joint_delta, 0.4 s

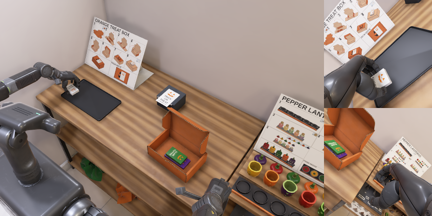R joints 5 123 -28 123 54 -9 61, 416 -412 954, 18 3 -98, 98 13 18, 55, tips 15 12 124, 21 82 125, 4 82 126, -13 82 122, -27 85 109. L joints 75 76 -80 74 98 -43 -17, 527 540 869, 3 0 -100, -99 15 -3, 41, tips 15 -16 124, 21 -72 125, 4 -72 126, -13 -72 122, -28 -69 109. Torso joints 259. Base. Camera -78 -559 1958, 53 42 -74, 61 -79 -1

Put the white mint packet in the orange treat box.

R501506499501503504501499t500500500i500500500m500500499r500500500l500499500 L566509433661348503733485t501482496i500509499m500506498r500502500l500500500 T498 B500500500
